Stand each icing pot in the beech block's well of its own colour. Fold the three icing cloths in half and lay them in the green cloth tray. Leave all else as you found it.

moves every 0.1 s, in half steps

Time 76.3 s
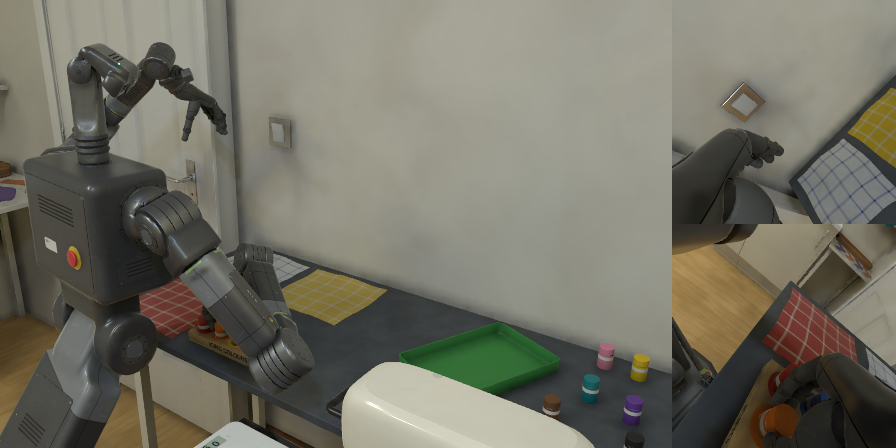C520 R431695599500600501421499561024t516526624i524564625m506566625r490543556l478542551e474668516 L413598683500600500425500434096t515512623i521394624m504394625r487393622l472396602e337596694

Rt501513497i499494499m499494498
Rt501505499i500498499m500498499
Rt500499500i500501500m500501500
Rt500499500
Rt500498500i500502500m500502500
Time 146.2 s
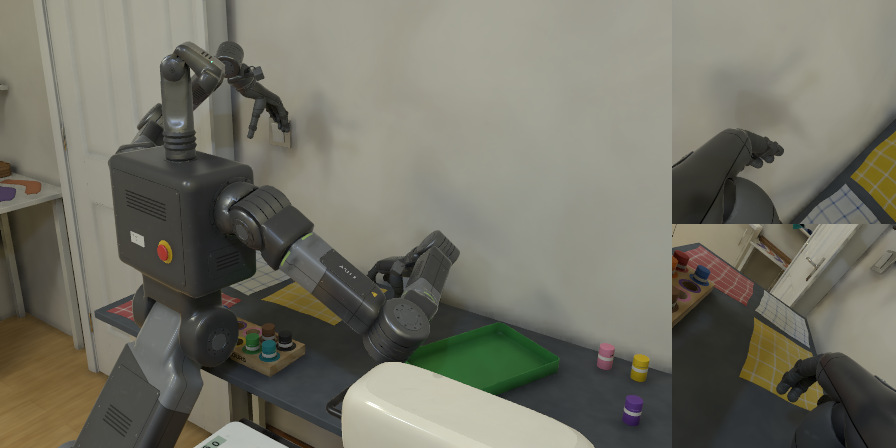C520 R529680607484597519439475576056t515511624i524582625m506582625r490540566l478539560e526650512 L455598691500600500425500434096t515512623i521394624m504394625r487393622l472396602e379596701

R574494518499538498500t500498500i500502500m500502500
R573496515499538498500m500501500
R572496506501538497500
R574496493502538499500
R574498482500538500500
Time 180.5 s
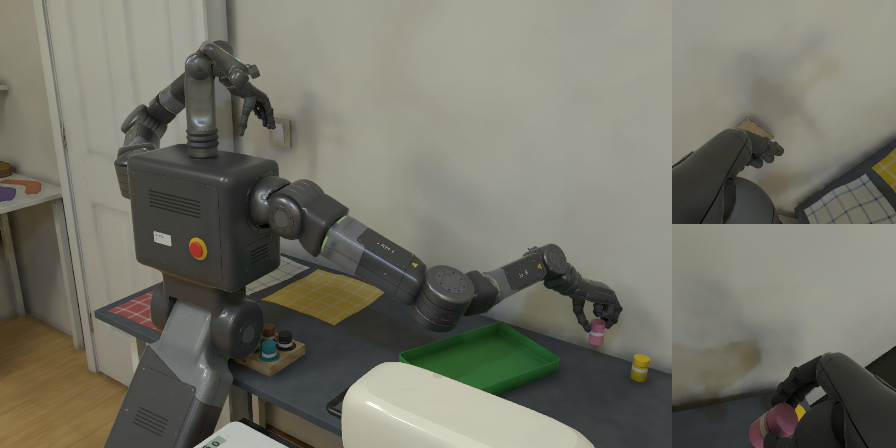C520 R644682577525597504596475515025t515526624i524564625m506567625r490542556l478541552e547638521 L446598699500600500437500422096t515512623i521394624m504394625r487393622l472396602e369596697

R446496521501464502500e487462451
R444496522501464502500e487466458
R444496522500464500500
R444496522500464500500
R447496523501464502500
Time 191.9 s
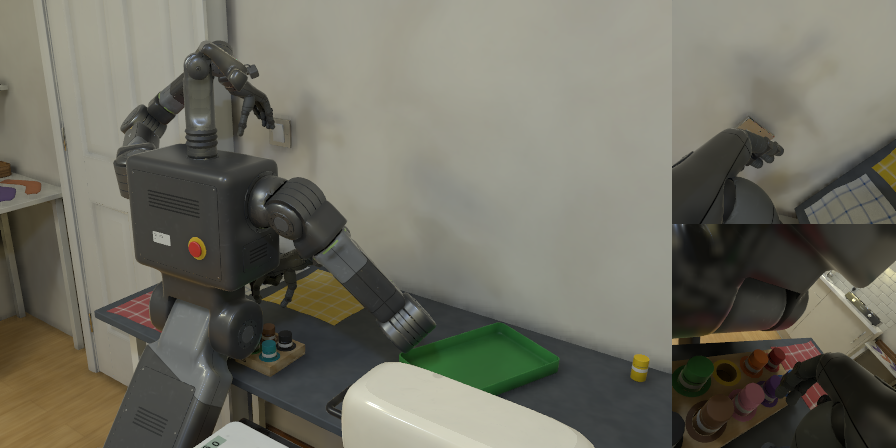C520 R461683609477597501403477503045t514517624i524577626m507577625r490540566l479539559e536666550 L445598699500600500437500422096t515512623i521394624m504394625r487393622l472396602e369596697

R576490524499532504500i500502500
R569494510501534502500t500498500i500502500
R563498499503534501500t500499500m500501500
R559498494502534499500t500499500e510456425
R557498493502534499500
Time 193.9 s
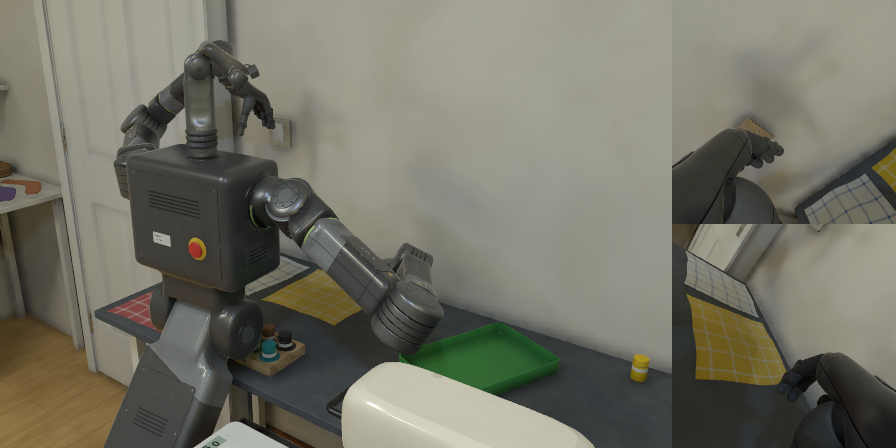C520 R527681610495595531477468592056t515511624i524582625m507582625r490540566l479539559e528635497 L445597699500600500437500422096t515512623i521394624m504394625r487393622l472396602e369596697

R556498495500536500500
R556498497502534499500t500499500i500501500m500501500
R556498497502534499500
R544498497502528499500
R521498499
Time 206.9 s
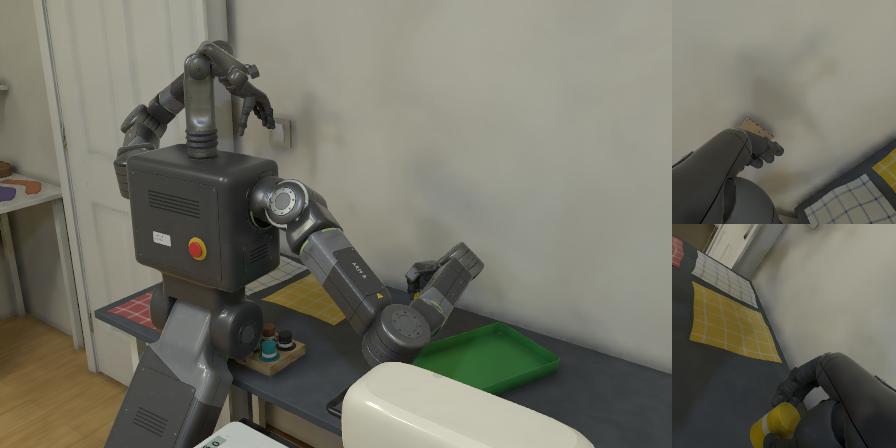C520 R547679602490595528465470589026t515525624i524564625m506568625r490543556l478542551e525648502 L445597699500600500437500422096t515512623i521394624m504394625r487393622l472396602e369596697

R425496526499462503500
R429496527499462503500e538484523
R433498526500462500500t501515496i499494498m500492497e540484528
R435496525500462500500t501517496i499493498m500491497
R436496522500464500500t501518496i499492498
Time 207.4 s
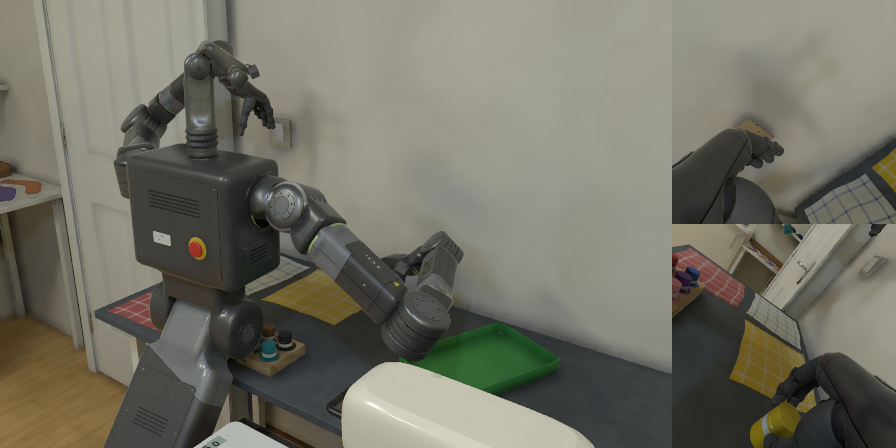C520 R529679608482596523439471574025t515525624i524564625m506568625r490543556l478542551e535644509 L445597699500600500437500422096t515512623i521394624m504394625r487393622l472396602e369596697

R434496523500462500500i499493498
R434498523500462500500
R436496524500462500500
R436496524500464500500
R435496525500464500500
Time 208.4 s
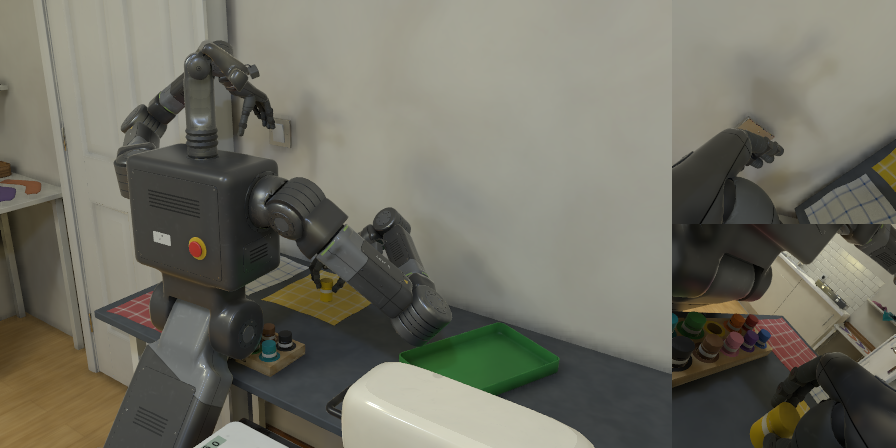C520 R492678621472596504405472513026t515525624i524564625m506568625r490543556l478542551e541660547 L445598699500600500437500422096t515512623i521394624m504394625r487393622l472396602e369596697

R434496523500464500500i499495499
R434496523502464499500
R434498523502462499500
R435498521500462500500
R437496520500464500500
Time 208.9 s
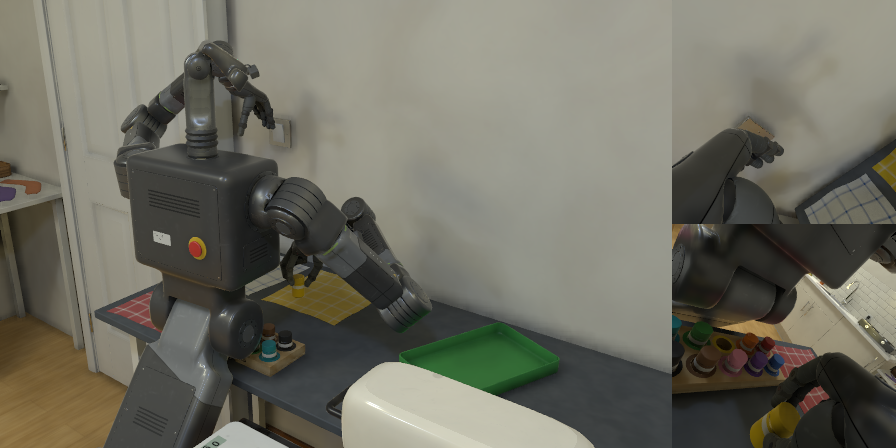C520 R474678627473596494406472479026t515525624i524564625m506568625r490543556l478542551e535666572 L445598700500600500437500422096t515512623i521394624m504394625r487393622l472396602e369596697

R443496518500470500500
R454496514500474500500e479494562
R463498511500480500500e493484551
R477498506500486500500t500514497e497486535
R486498503500492500500t500513497
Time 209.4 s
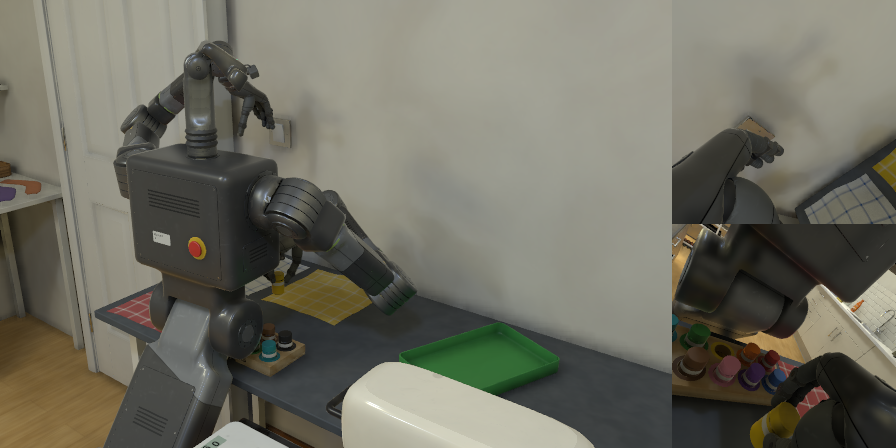C520 R463678630476596488413473459026t515525624i524564625m506568625r490543556l478542551e530664587 L445598700500600500437500422096t515512623i521394624m504394625r487393622l472396602e369596697

R494498500
R497498499
hold
hold
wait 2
R502498495
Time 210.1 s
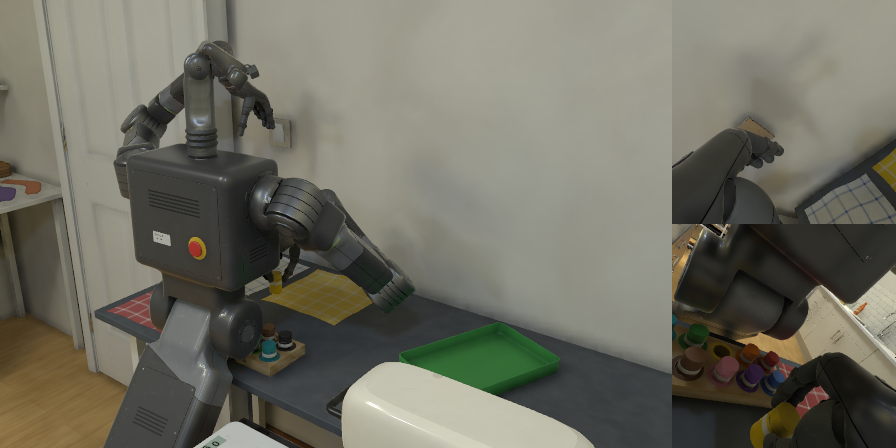C520 R462678631476596488413473458026t515525624i524564625m506568625r490543556l478542551e529664589 L445598700500600500437500422096t515512623i521394624m504394625r487393622l472396602e369596697

hold
hold
hold
B499500496
B494502486
B488504471
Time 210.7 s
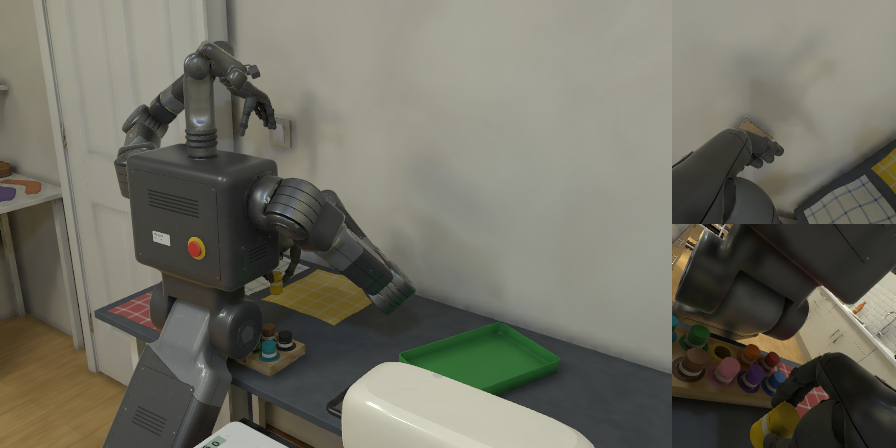C520 R463678630475596488413473460026t515525624i524564625m506568625r490543556l478542551e529664586 L447598699500600500436500423096t515512623i521394624m504394625r487393622l472396602e370596697

B482506456
R495498493 B477508444
B473510436
B471510431
B470510428
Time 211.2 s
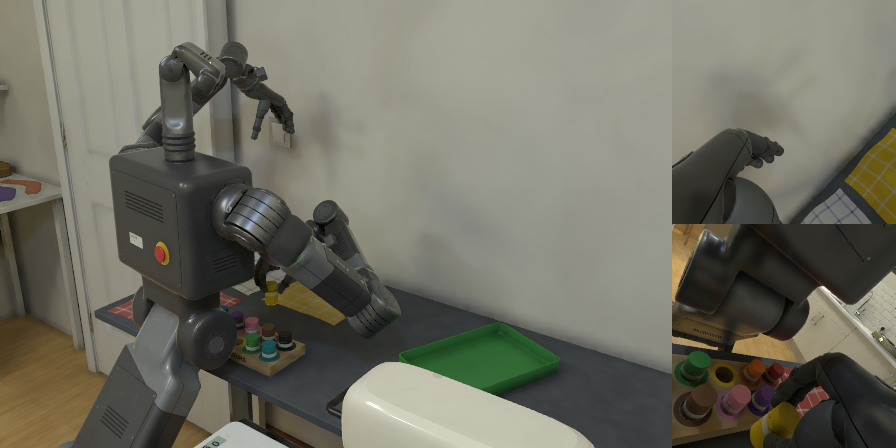C520 R460678614474596494406473479026t515525624i524564625m506568625r490543556l478542551e516665557 L459597685500600500421500438096t515512623i521394624m504394625r487393622l472396602e384596700

B472510431
B474510437
B478508446
B483506458
B489504472
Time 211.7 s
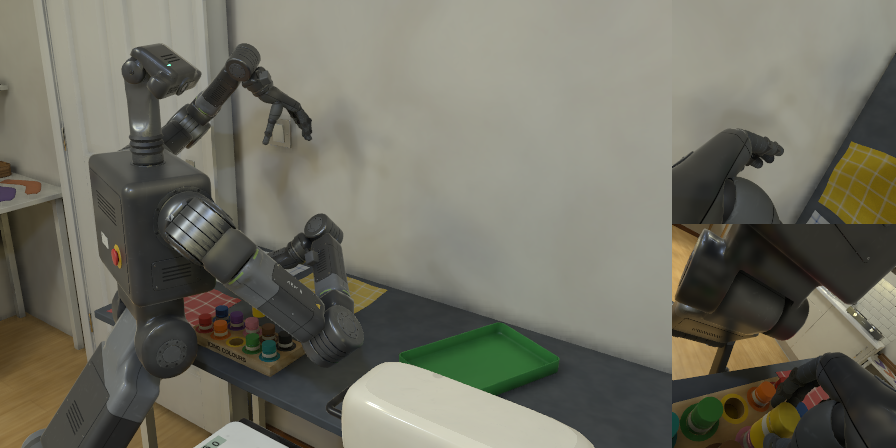C520 R454678599473596500404473500026t515525624i524564625m506568625r490543556l478542551e496664532 L469597668500600500410500457096t515512623i521394624m504394625r487393622l472396602e400596700

B495502487
hold
hold
hold
hold
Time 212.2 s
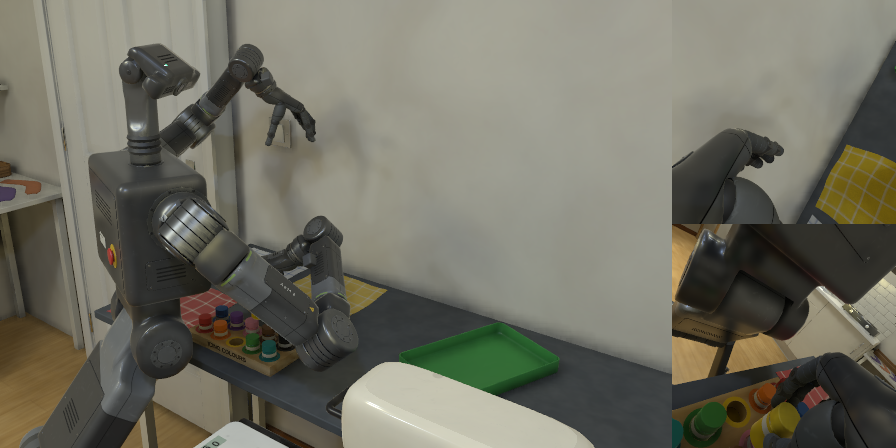C520 R454678598473596500404473502026t515525624i524564625m506568625r490543556l478542551e494664529 L471598667500600500409500459096t515512623i521394624m504394625r487393622l472396602e401596700

hold
hold
hold
hold
R492500494500498500500
R482502491500494500500
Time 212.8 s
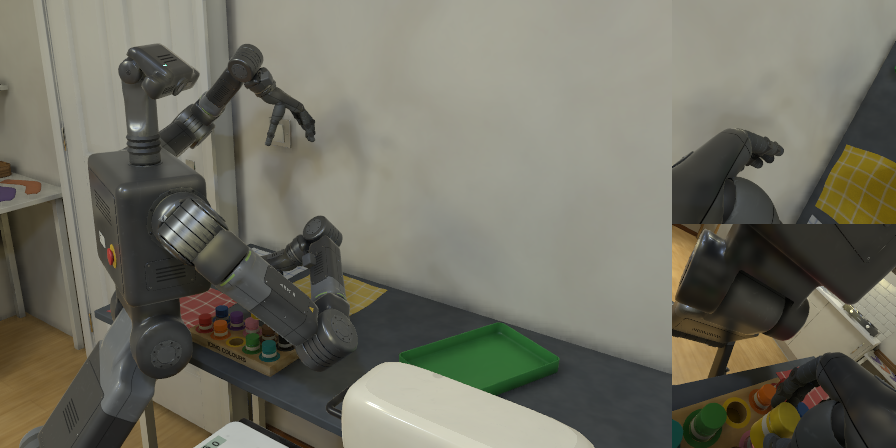C520 R453678597473596500404473502026t515525624i524564625m506568625r490543556l478542551e494665529 L471598667500600500409500459096t515512623i521394624m504394625r487393622l472396602e401596700

R469504485500490500500
R460506482502488499500
R455516480502488499500
R457524481500488500500
R471532485500492500500
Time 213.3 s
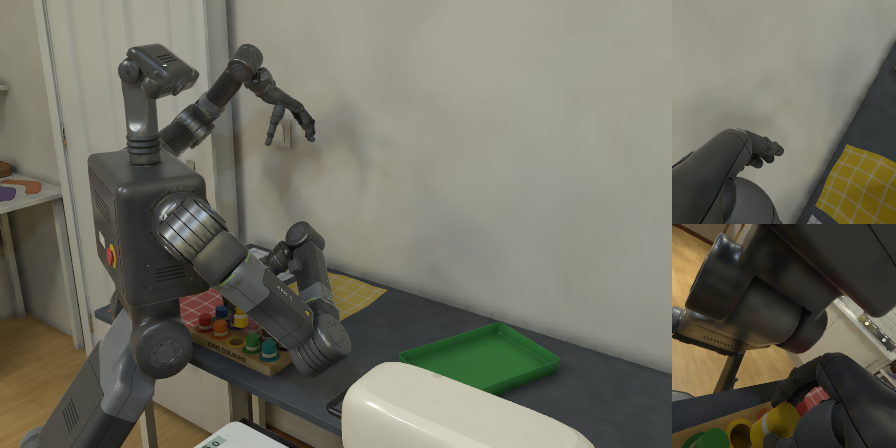C520 R444681594473596498404473493026t515525624i524564625m506568625r490543556l478542551e491668529 L470598667500600500409500459096t515512623i521394624m504394625r487393622l472396602e401596700

R486534490500496500500
R495528493
R499516496
R499506498
hold
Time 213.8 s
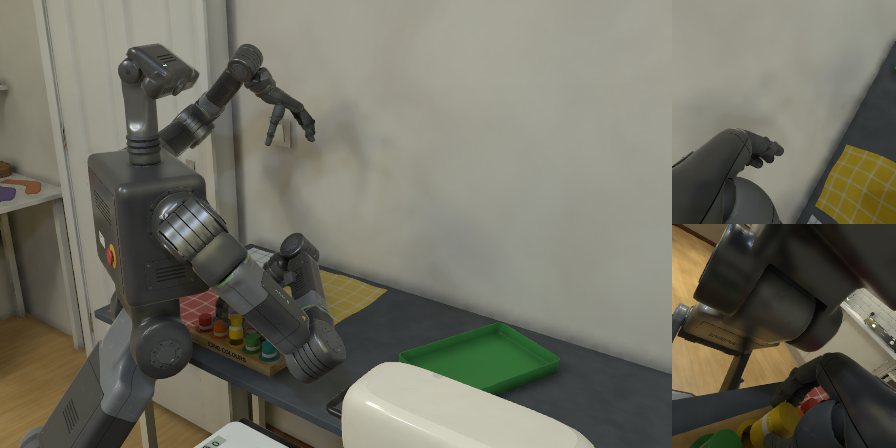C520 R441688592473596497404473490026t515525624i524564625m506568625r490543556l478542551e488670527 L470598667500600500409500459096t515512623i521394624m504394625r487393622l472396602e401596700

hold
R499500498
R499504496504500499500
R498506494506500498500
R498508494
R499510496504500499500t502513497
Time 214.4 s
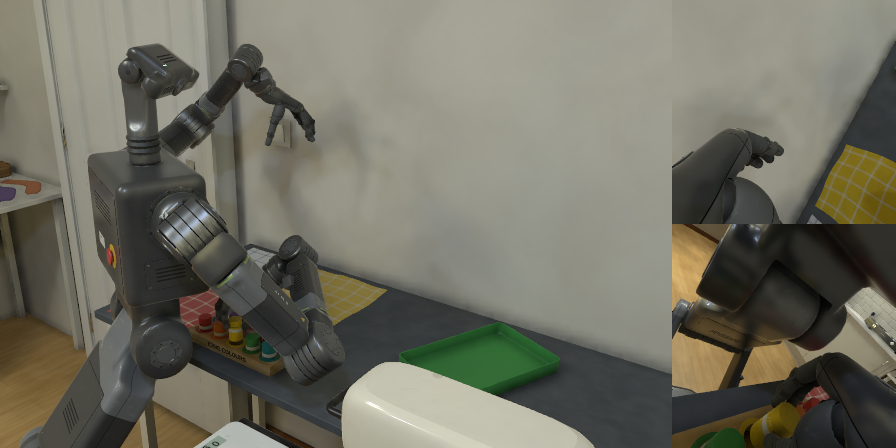C520 R441690592474597499404474490026t515525624i524564625m506568625r490543556l478542551e488670526 L470598667500600500409500459096t515512623i521394624m504394625r487393622l472396602e401596700

R499510496
R499508496
R501508497
R501508497
R499508498
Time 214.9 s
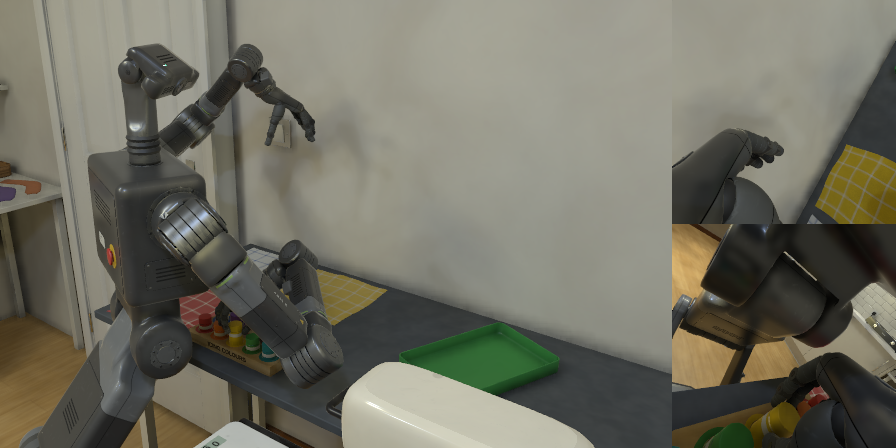C520 R441692591475597500404475489025t516525625i524564625m506567625r490543556l478542551e487671525 L470598667500600500409500459096t515512623i521394624m504394625r487393622l472396602e401596700

R499508498
R499508498
R501506497t499513497
R501506497
R500508500
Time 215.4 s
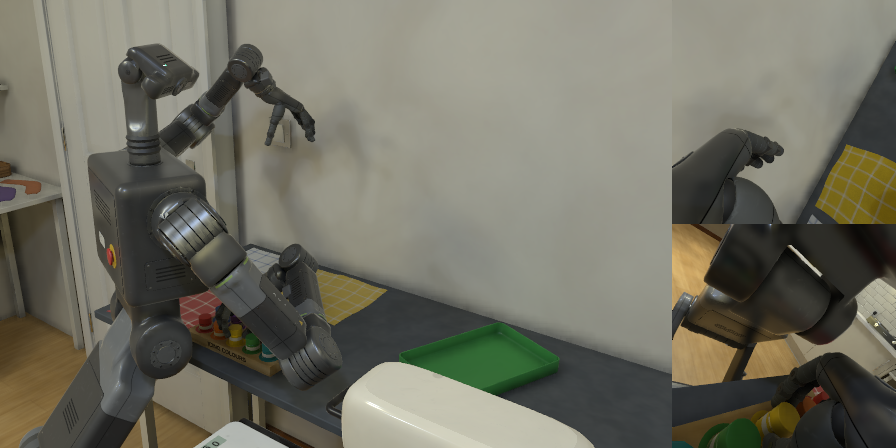C520 R441695591475597500404475489025t515525624i524564625m506568625r490543556l478542551e487671524 L470598667500600500409500459096t515512623i521394624m504394625r487393622l472396602e401596700

R500508500
R499506498
R499508498
R499498498t501514497
Rt501515496i499494498m499492497
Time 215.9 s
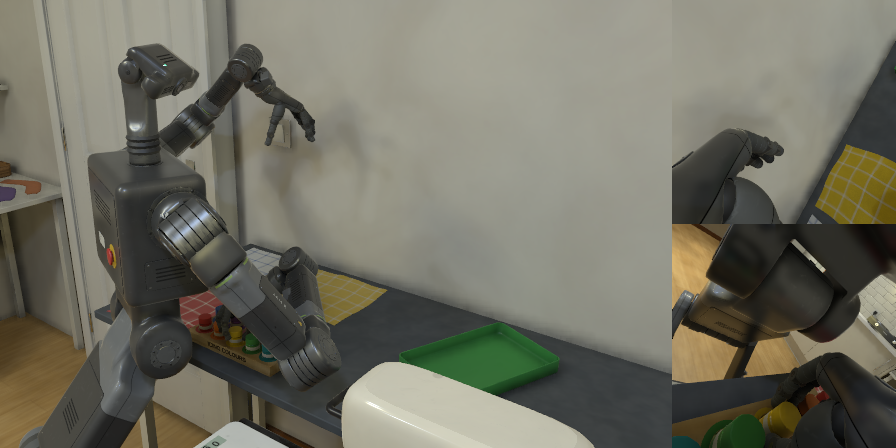C520 R441696591475597500404475489025t515525624i524564625m506568625r490543556l478542551e486672524 L470598667500600500409500459096t515512623i521394624m504394625r487393622l472396602e401596700

hold
hold
hold
hold
Rt501513497i499495499m500493498
Rt500506499i500498500m500497499
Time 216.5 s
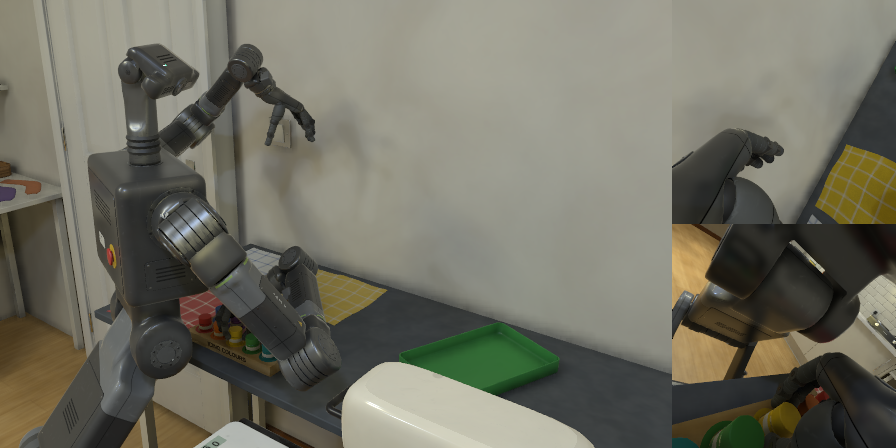C520 R441696591475597500404475489025t515526624i524563625m506567625r490543556l478542551e486672524 L470598667500600500409500459096t515512623i521394624m504394625r487393622l472396602e401596700

Rt500499500i500501500m500501500
hold
Rt500498500i500502500m500502500
Rt500498500i500502500m500502500
Rt500496500i500504500m500504500
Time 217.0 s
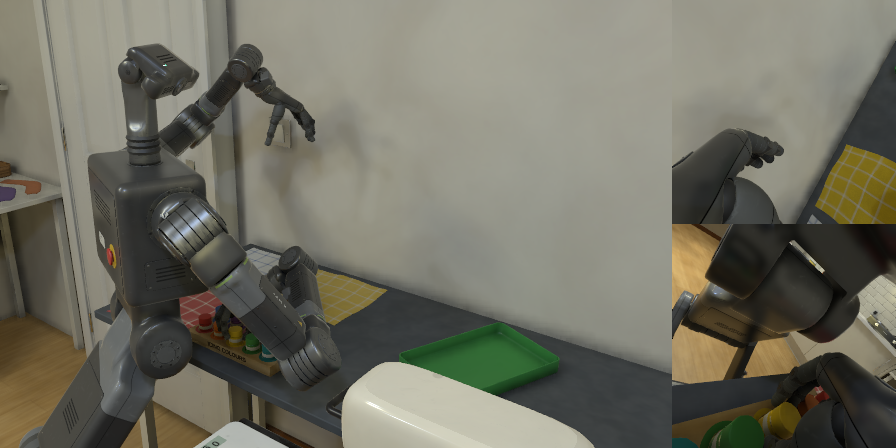C520 R441696591475597500404475489030t515523625i524566625m506570625r490543556l478542551e486672524 L470598667500600500409500459096t515512623i521394624m504394625r487393622l472396602e401596700

Ri500507500r500498504l500499504
Rt500499500l500499503
Rm501500500r500498507l501498506
Rr500500504l500499503
Rr500500504l500500503
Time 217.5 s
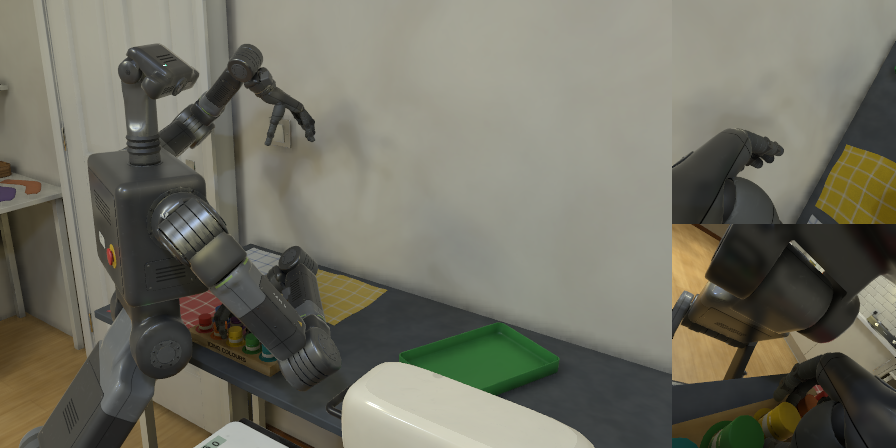C520 R441696591475597500404475489037t515521624i524573625m506573625r490541562l478539556e486672524 L470598667500600500409500459096t515512623i521394624m504394625r487393622l472396602e401596700

Rl500500502
Rr500500502
Rr500500502
Rl501500501
Rr500499501 Lm500503500
Li498500500m500520498r500513502l500503502
Li496500500m500547483r500540494l502524507
Li495500500m502556459r502561468l506556494
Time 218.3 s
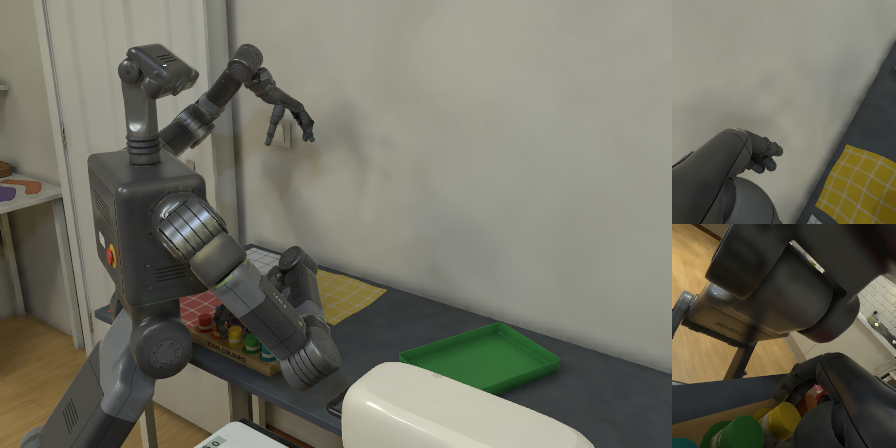C520 R441696591475597500404475489037t515521624i524573625m506573625r490540566l479539559e486672524 L470598667500600500409500459091t515512623i519394624m504417622r487410623l472402606e401596700

Lm502540454r503551450l507561465
Li498500500m502516467r502525452l504538454
Lr501505474l502510464
Ll500500488
Lt500499500l501500498
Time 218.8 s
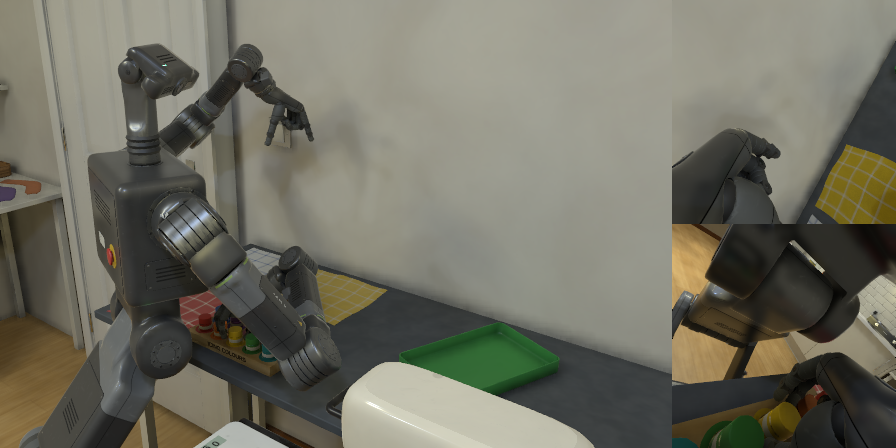C520 R441696591475597500404475489037t515521624i524573625m506573625r490540566l479539559e486672524 L470598667500600500409500459072t515512623i516395624m506457575r490460567l478462562e401596700

R499492498 L504504499502502499500r500500499l501500498
R499482498m500501500 L506512500502506499500t500498501i500502501l501500498e489504504
R502468499 L511526502504510501500e482502504
R502456499t500499500i500501500 L517538505506514500500t500497501i500501500l500499499e475504507
R504456505499504498500t500498500i500502500m500501500 L524550507508518499500i500502501e482514504
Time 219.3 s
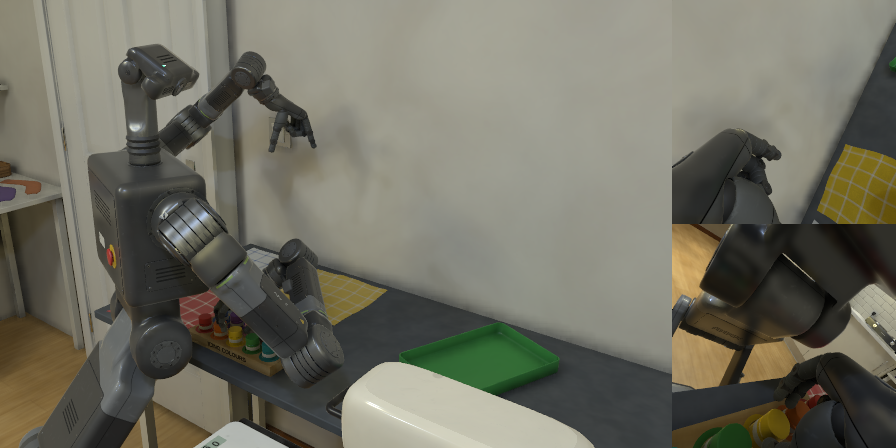C520 R441690591475597500404475489037t515521624i524573625m507573625r490540566l479539559e488670525 L473603668500600503406501466068t515510624i516398625m506457575r490460566l479462561e398597700

R512456515501512497500t500499500i500501500 L530560508510522499500t500497500l500499499e487524505
R520470527502520495500t500497500i500503500m500502500 L533572510511526500500t500497501i500501500m500500499
R527480535506524492500t500499500i500501500m500501500 L536572511513528500500t500489502i500509502m500500498r500499499l500500498
R531488540506528492500t500496500i500503500m500503500 L536574511513528500500t500496500i500503500m500499500r500499500l500500499
R529490541506528492500t500499500i499500500m500501500 L535574509513528500500t500497501i500504501
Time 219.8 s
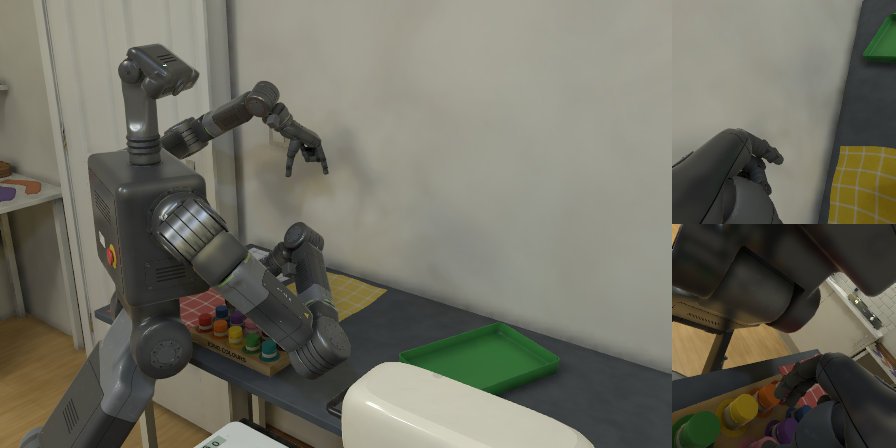C520 R447683600481598507402480506042t515518624i524576626m507575625r490540566l479539559e491668528 L482622672501599513401503489055t515501626i516405627m506457574r490459565l479461559e396606702

R529488541506528492500t500496500i500504500m500504500 L535574509512528498500t500490501i500512501m500500498r500500498l500500499
R529490541506528492500t500499500i500501500m500501500 L533574510512526498500t500500499i500501499m500501500r500501500l500500501
R531494546507528489500t500495500i500505500m500505500 L534574512513526500500t500497498i500499498
R533498552508526487500t500499500i500501500m500501500 L533572510513528500500t499504498i499496498m500500501
R535500558508526487500t500495500i500505500m500505500 L534574512512528498500t499499499i499503499r500500501
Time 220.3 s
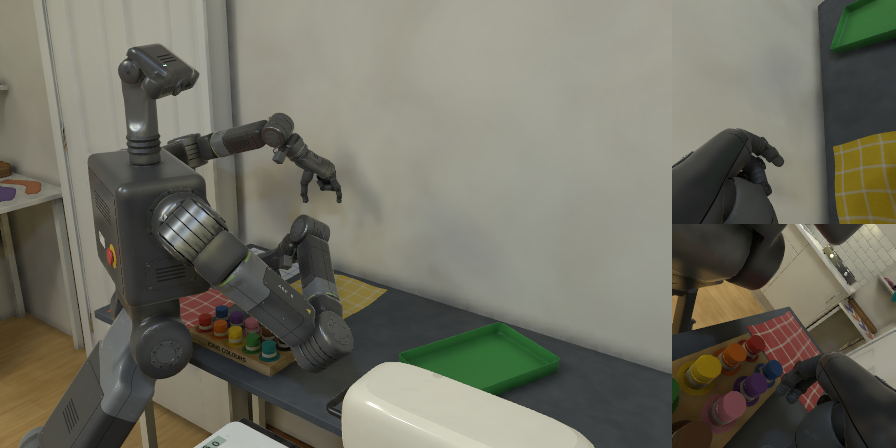C520 R456681613493598516406488531051t515514625i524580626m507580625r490540566l479539559e492666531 L491642675506597523401503515051t515498624i515407625m506457574r490460566l478461560e397616701

R535502558508526487500t500499500i500501500m499500500 L534574512512526498500t500497500i500505500
R535502558508526487500t500495500i500505500m500505500 L534572512513526500500t501485501i501514501m500500498r500499498l501500498e509524495
R535502558509526488500t500499500i500501500m500501500 L533574510511528500500t500497500i500504500m500500501r500499500l501500500e513522493
R533502558509526488500t500495500i500505500m500505500 L529574511508524499500t500497500i500503500m500500501
R533502558508526487500t500499500i500501500m500501500 L524576515506518498500t500500499i500502500m500500501r500500501l500500501
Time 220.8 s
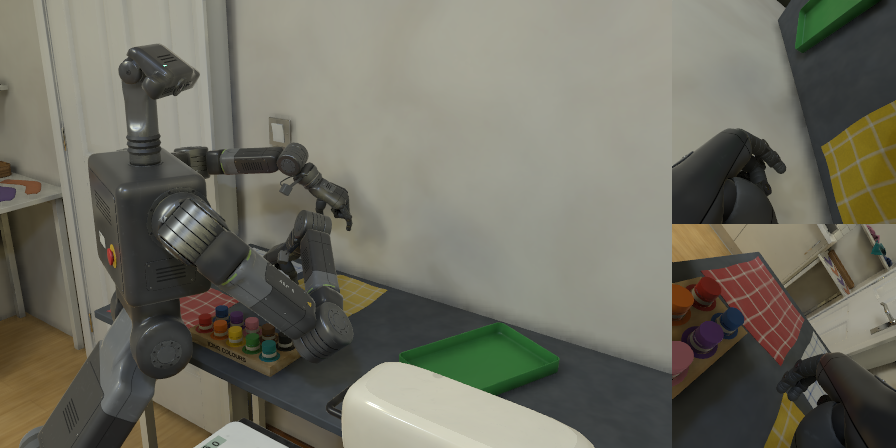C520 R466682630508597522415495552059t515510625i524584626m506584625r490540566l479539559e492665539 L501663680513594530408500539040t515491625i515416625m506457574r490459566l479461559e399623699

R533502558510524486500t500495500i500505500m500505500 L520578516504516499500t500502500i500501500
R532504556510524486500t500499500i500501500m500501500 L517580517502514499500t500497500i500502500
R532516550507520489500t500496500i500504500m500504500 L516576516500512500500t500494500i500506500m500500499r500500499l500500499
R532528542504512492500i500502500 L515570514499510498500t500501500i500501500m500499500r500501500l501500500
R528536531503506497500 L513558512501508497500t500501500i500501500m500500501l501500500
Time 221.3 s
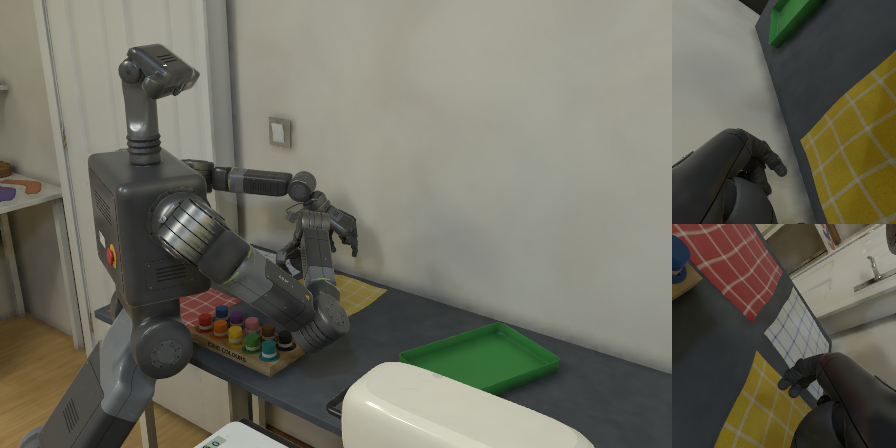C520 R476686645523594525426500567068t515505625i524589626m506589625r490540566l479539559e490664546 L506684685517594529413500550033t515487625i515422626m506456574r490460565l479461559e402632696

R521534522 L510548509502506499500t500499500i500498500m500500501r500500501
R513528512 L506532506500504500500t500497500
R509518507 L503520503500504500500
R503508503 L503508501
hold
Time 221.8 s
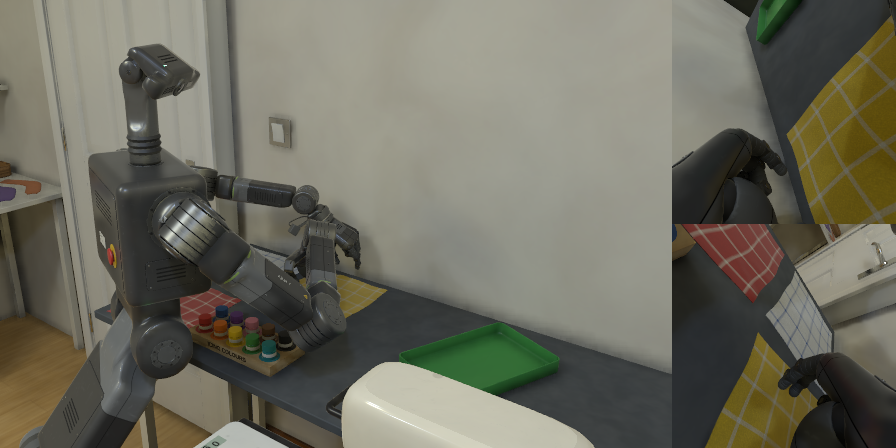C520 R479693649523594525426500568069t515505625i524589626m506589625r490540566l479539559e489665548 L508693687518594529416500554034t515487625i515420626m506456575r490460566l479461560e404635694

hold
hold
hold
L499496496
L501496496
L501496496
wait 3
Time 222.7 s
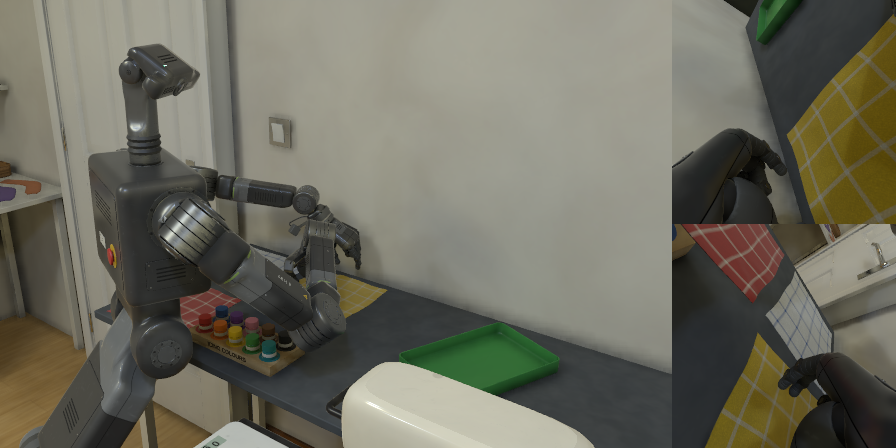C520 R479693649523594525426500568069t515505625i524589626m506589625r490540566l479539559e489665548 L508693687518594529416500554034t515487625i515420626m506456575r490460566l479461560e404635694

Rt500499500i499502500m500498500
Rt500495500i497506500m499483494
Rt500489500i494512500m498465479
Rt501486499i494512499m500459457
Rt500488498i494509498m501474459
Rm501489475
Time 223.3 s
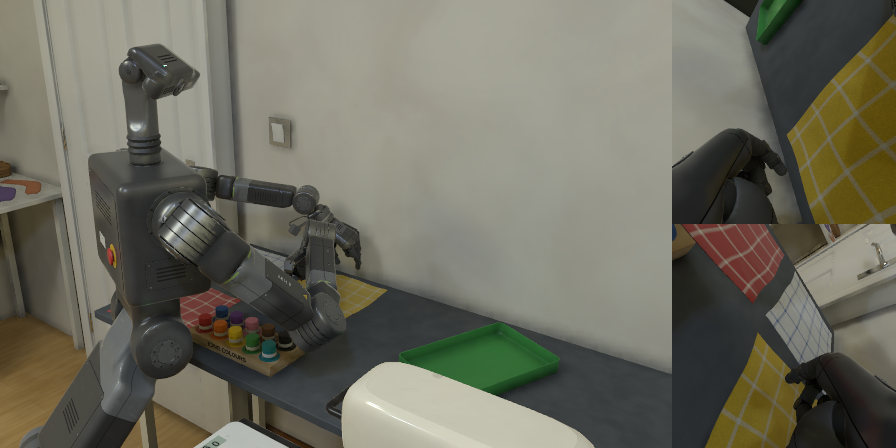C520 R479693649523594525426500568069t515490624i517603625m506546586r490540566l479539559e489665548 L508693687518594529416500554034t515487625i515420626m506456575r490460566l479461560e404635694

hold
Rt500499500m500499495
hold
Rt500502501i500499501
R499500496i500499500
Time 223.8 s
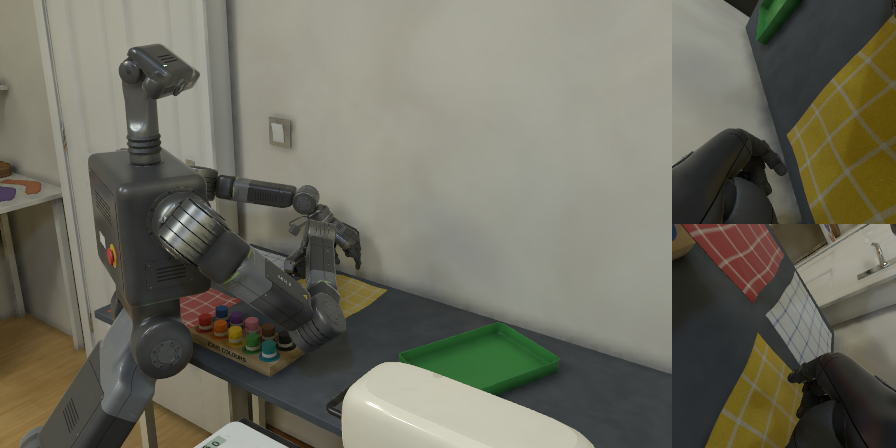C520 R479693649523594525426500568071t515488623i515604624m506544575r490540566l479539559e489665548 L508693687518594529416500554034t515487625i515420626m506456575r490460566l479461560e404635694

R499502496 L501500496
R501504496t500504501i500497501 L501504496
R501506497t500503501i500496501 L501508496t500501500i500499500e502498499
R501510496t500507501i500491501 L501510496
R501514496t500506500 L501512496499500498500
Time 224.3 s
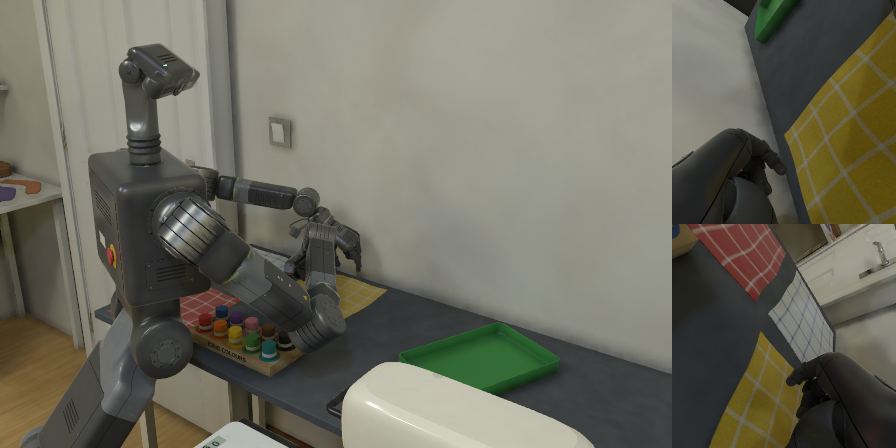C520 R479695649523594525426500568063t515493625i515598625m506544574r490540566l479539559e488666547 L508695686518594529416500554035t515487625i515419626m506456575r490460566l479461560e405635694

R500516494t500510500i500490500 L501516496i500499500
R500516494t500510500i500495500 L502516495
R501516496t500511500i500491500 L502516495t500501500i500499500
R501516496501500502500t500509500i500495500 L501516496
R501516496t500503500i500495500 L501516496
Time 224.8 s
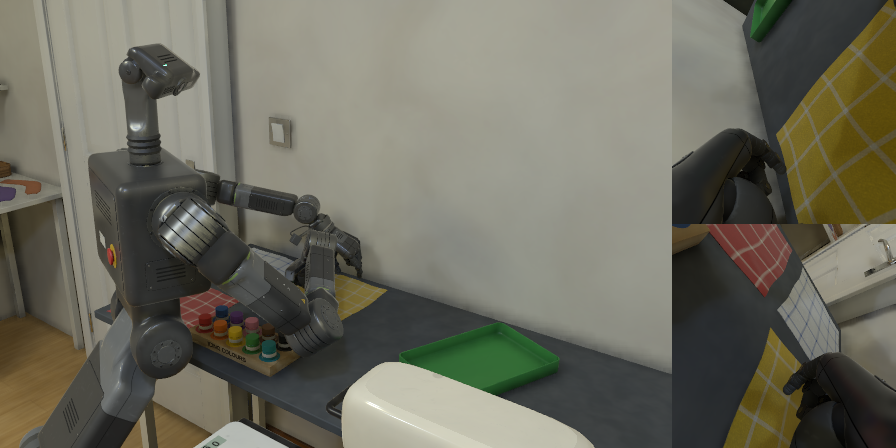C520 R480700648523594525426499568041t515509625i515586625m506544574r490540566l479539559e487667546 L509700686519594529416500554036t515488625i515418626m506456575r490460566l479461560e405638693

R501514497t500503500i500497500 L499514496
R499512498502500499500i500496500 L499512498
R497510499t500508500i500491500m500500497r500500498l500500499 L499508498
R499508496t500499500i500499500m501500500r500500501l500500501 L499506498
Rt500499500i500502500m500500501r500500501 L499504498
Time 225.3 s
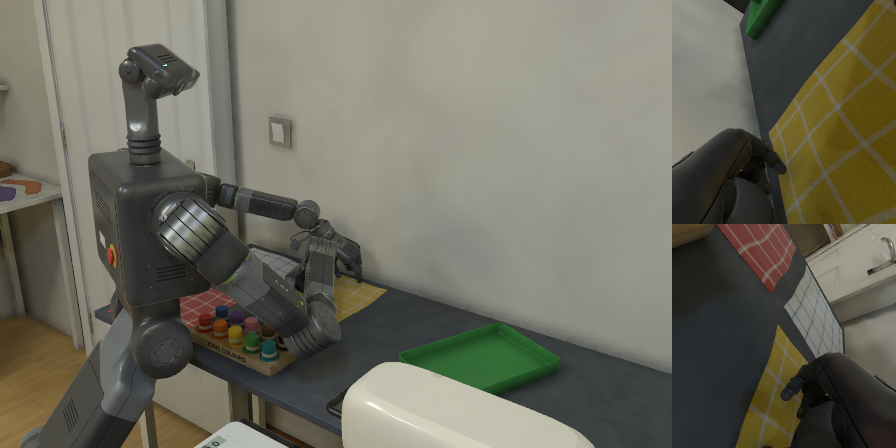C520 R480704648522594526426499568032t515514625i515578625m506544573r490540565l478539559e486668545 L509704686519594529416501554036t515488625i515418626m506456575r490460566l479461560e406639692

R501500497r500500501
hold
hold
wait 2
R499500498 L499500496
R499502498 L499502496
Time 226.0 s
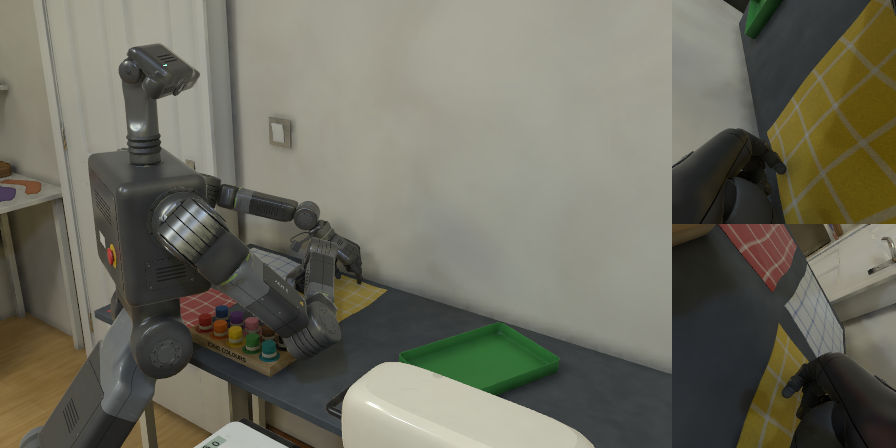C520 R480704648523594526426499568036t515511625i515582625m506544575r490540566l478539560e486668545 L509704685519594529416501554036t515488625i515418626m506456575r490460566l479461560e406640692

R499504498 L499504498
R499504496 L499504498
R499504496 L501504497
L499506498
R499504498
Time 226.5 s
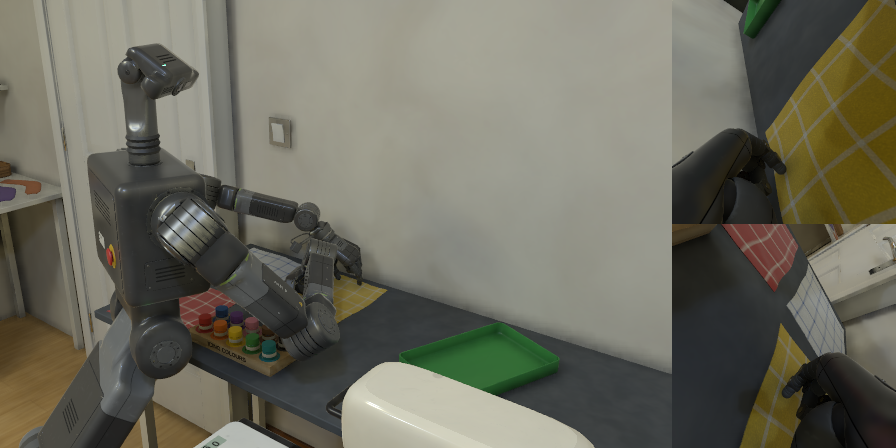C520 R480705648523594526426499568037t514511625i515582625m506544575r490540566l478539560e486669545 L509705685519594529416500554037t515489624i515418625m506456575r490460566l479461560e406640691

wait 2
R501504497t502501500 Li500499500
hold
Lt501499500
Rt503501500
hold
Rt502503500i500498500 L499506498t501497500i500502500
Rt501507500i500493500m500500499l500500499 Lt501491499i501509499m500500498r500500499l500500499
R501506497t502517498i501484498m500500497r500500497l500500497 Lt501482498i501518498m500500497r500500497l500500497
Rt503527495i503475495l501500497 Lt502475496i502524496m500500497
R499504498t503528494i503475494m501500497r500500497 Lt502479496m500500497r500500497
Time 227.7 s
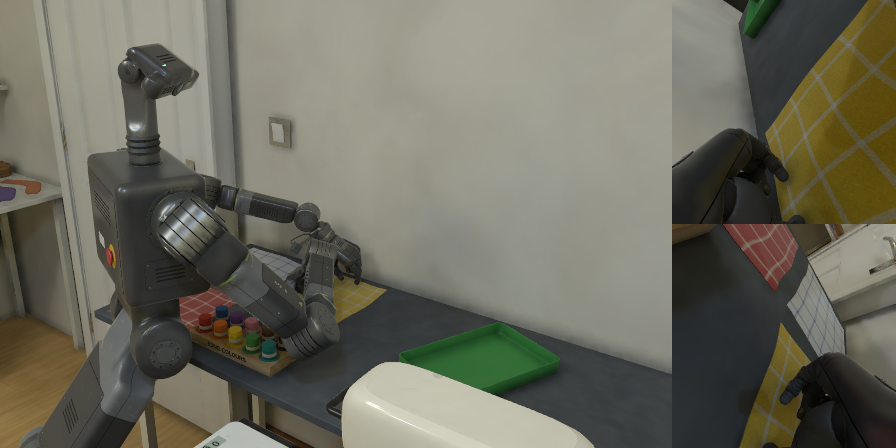C520 R480705648523594526426499568019t514522623i516568624m506544572r490540564l478539558e486669545 L509705685519594529416501554016t514476623i516432624m506456572r490460564l479461557e406640691

Rt502517497i501487497m501500497r500500497l501501498 Lt502492499i501507499m500500497r500500497l501500497
Rt500484504i498517504m500500502r500500502l500500502 Lt500506502i499493502m500500497r500500497
Rt499473505i497523505r500500502l500499502 L496504499t499511503i498490503m500500497r500500497l500500498
Rt500470504i498521504l500499503 L499498498500500500500t500509503i499492503m500500499r499499500l499499500
Rt501476501i499513501m500500502r500500502 Li499495502m500500502r499499502l500500502
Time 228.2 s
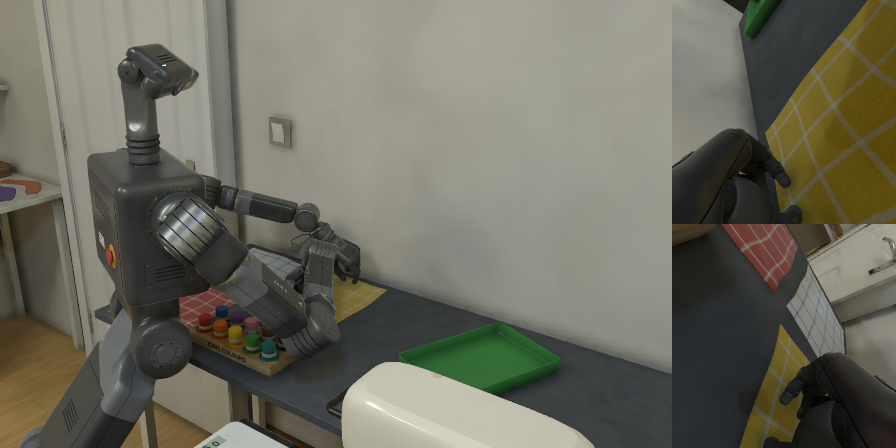C520 R479705648523594526426499568026t514519624i515575625m506543573r490540565l479539559e486669545 L509705685519594529416501554012t514473623i516435624m506456568r490460560l479460554e406640691

Rt502483500i499508500 L501500497m500500504r500499503l500500503
Lt500500501i499500500m500500504r500500503
Rt503495500 Lm500500503l500500502
R502500495t503492499i500502500
R502496495t502506500i501493500m500500499r500500499 Li501500500r500500501
